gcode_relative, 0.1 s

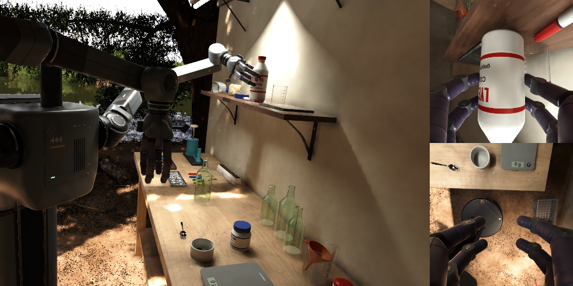R 414 60 1241, 0 -2 -100, 75 -67 1, 52, tips 22 -36 176, 22 36 176, -22 35 176, -22 -35 176. L 470 753 1542, 91 -7 -40, 8 100 1, 66, tips 22 43 175, 22 -42 175, -22 -40 175, -22 42 176. Camera 918 -629 1537, -41 89 -22, 89 44 11

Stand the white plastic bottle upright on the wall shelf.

T1 G91 G1 X0.0 Y0.0 Z0.0 A0.0 B0.0 C0.0 S52.3
T2 G91 G1 X0.0 Y0.0 Z0.0 A0.0 B0.0 C0.0 S50.7
